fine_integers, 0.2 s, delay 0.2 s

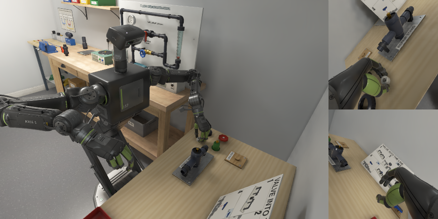R 406 -323 221, 31 14 -94, 86 38 34, 30, tips 15 24 124, 24 69 125, 7 70 125, -10 40 66, -21 39 60. L 418 218 19, 0 0 -100, -93 37 0, 22, tips 15 -27 125, 24 -64 126, 6 -65 126, -10 -40 66, -22 -39 60. Base. Camera 773 -592 713, -52 68 -51, 77 64 5
40573,-32267,22080,15980,24443,4313,3003,1499,2440,12438,2415,6929,12527,667,6957,12493,-975,4025,6560,-2106,3937,5951,41816,21785,1883,17601,-26018,-2,2233,1475,-2715,12479,2414,-6385,12607,606,-6511,12562,-968,-3994,6599,-2154,-3859,5972,0,0,0

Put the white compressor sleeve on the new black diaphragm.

40560,-32249,22089,15985,24448,4313,2996,1500,2449,12439,2410,6914,12523,667,6961,12490,-980,4014,6551,-2154,3927,5894,41821,21786,1877,17593,-26007,7,523,1607,-3887,12165,2342,-5798,12444,606,-6051,12395,-968,-4044,6349,-2054,-3959,5772,4,3,3
